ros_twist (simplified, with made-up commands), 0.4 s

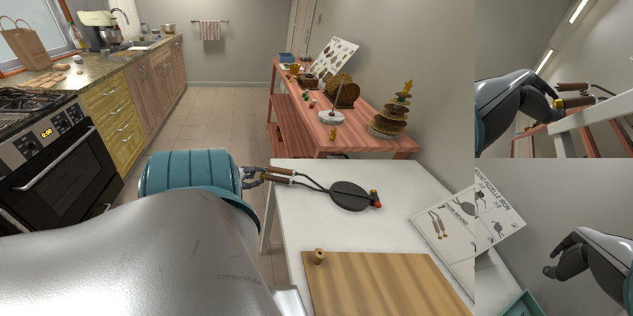R 624 -240 290, 49 11 -87, 84 19 50, 12, tips 15 28 124, 15 67 126, 6 44 74. L 283 599 23, 97 13 -18, -14 -28 -95, 14, tips 15 -26 124, 16 -66 126, 7 -44 63. Base. Head 80 39. Camera 96 85 542, 14 77 -62, 98 -18 0

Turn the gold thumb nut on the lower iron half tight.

right_twist: {linear: {x: 0.000, y: 0.000, z: 0.000}, angular: {x: 0.00, y: 0.00, z: 0.00}}
right_gripper: {position: 0.012}
right_thumb: {thumb_x: 0.000, thumb_y: 0.000, thumb_z: 0.000}
right_index: {index_x: 0.000, index_y: 0.000, index_z: 0.000}
right_middle: {middle_x: 0.000, middle_y: 0.000, middle_z: 0.000}
left_twist: {linear: {x: 0.000, y: 0.004, z: 0.006}, angular: {x: -1.41, y: 0.69, z: -0.02}}
left_gripper: {position: 0.020}
left_thumb: {thumb_x: -0.003, thumb_y: -0.002, thumb_z: 0.000}
left_index: {index_x: -0.003, index_y: 0.000, index_z: 0.000}
left_middle: {middle_x: 0.000, middle_y: 0.000, middle_z: 0.019}
cmd_vel: {linear: {x: 0.000, y: 0.000}, angular: {z: 0.000}}
head: {pan: 0.00, tilt: 0.00}
